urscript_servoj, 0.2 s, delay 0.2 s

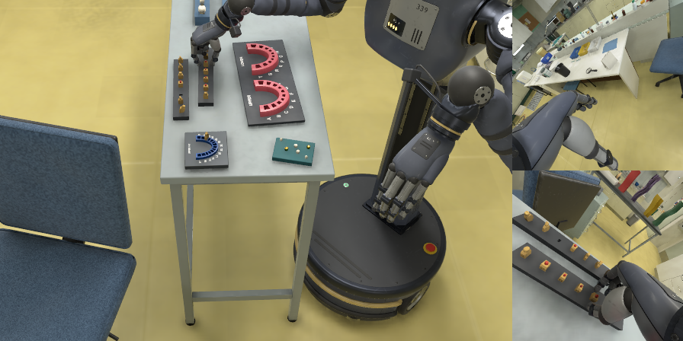R joints -29 26 37 124 22 -75 27, 321 -513 29, 0 0 -100, 77 -64 0, 12, tips 15 28 124, 15 65 126, 6 43 74, -10 40 66, -21 39 60. L joints 60 48 -24 112 56 -108 34, 533 298 334, 0 0 -100, -100 0 0, 96, tips 15 12 123, 21 -106 124, 4 -106 125, -13 -107 122, -28 -104 102. Torso joints 746. Base. Camera 1223 611 1178, -47 -46 -75, -73 69 3
servoj([-0.5060, 0.4485, 0.6501, 2.1633, 0.3880, -1.3104, 0.4674]) # right
rq_move(224) # right
set_thumb([0.015, 0.028, 0.124]) # right
set_index([0.015, 0.065, 0.126]) # right
set_middle([0.006, 0.043, 0.074]) # right
set_ring([-0.010, 0.040, 0.066]) # right
set_little([-0.021, 0.039, 0.060]) # right
servoj([1.0409, 0.8443, -0.4159, 1.9622, 0.9707, -1.8780, 0.5946]) # left
rq_move(0) # left
set_thumb([0.015, 0.012, 0.123]) # left
set_index([0.021, -0.106, 0.124]) # left
set_middle([0.004, -0.106, 0.125]) # left
set_ring([-0.013, -0.107, 0.122]) # left
set_little([-0.028, -0.104, 0.102]) # left
set_torso([0.746])
set_base([0.000, 0.000, 0.0000])

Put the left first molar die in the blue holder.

rq_move(248) # right
set_thumb([0.015, 0.034, 0.124]) # right
set_index([0.016, 0.058, 0.125]) # right
set_middle([0.006, 0.044, 0.074]) # right
set_ring([-0.010, 0.040, 0.065]) # right
set_base([0.000, 0.000, -0.0002])
